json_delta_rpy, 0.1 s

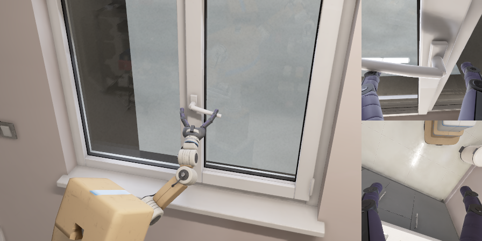R 357 -283 1360, 0 0 -100, 0 100 0, 126, tips 0 -74 146, 0 74 147. L 396 774 1542, 33 86 39, -92 39 -7, 126, tips 0 74 146, 0 -75 146. Camera 143 -685 2342, 10 86 -50, 99 -13 -3

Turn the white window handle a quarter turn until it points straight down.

{"left": {"position": {"x": -5.0, "y": 3.1, "z": -10.1}, "rotation": {"roll": 0.0, "pitch": 1.1, "yaw": 0.2}}}
